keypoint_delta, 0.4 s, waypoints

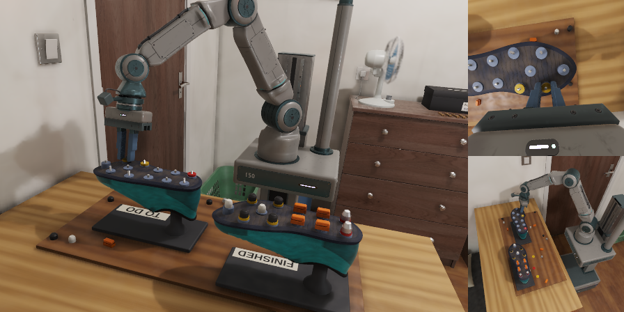R -263 328 817, -6 98 -20, -95 1 31, 19. Base. Camera 1334, 2 36 93, 100 -6 0

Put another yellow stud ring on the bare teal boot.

R500501500514500495486500505 B500500500
